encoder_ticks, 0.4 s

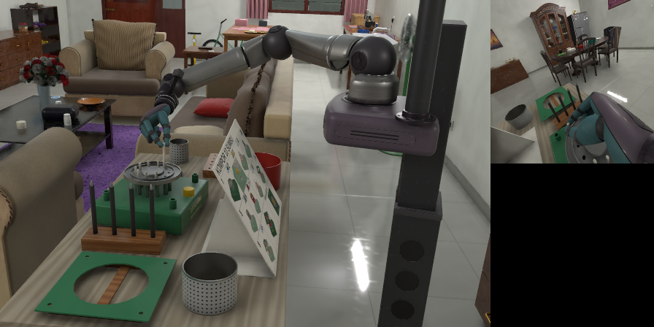R joints 33 90 63 59 -8 66 -40, 590 131 223, -61 49 -62, 62 78 2, 0, tips 15 39 125, 16 56 126, 6 45 64, -10 42 57, -22 42 52. Torso joints 859. Base. Camera -37 1343 666, 29 -89 -35, -95 -31 3
2427,3071,2767,2722,1952,2800,1590,0,15,39,125,16,56,126,6,45,64,-10,42,57,-22,42,52,859,0,0,2048

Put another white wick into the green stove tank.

2425,3098,2777,2708,1932,2803,1584,0,16,48,122,18,48,123,6,45,64,-10,42,58,-21,41,52,858,0,0,2048
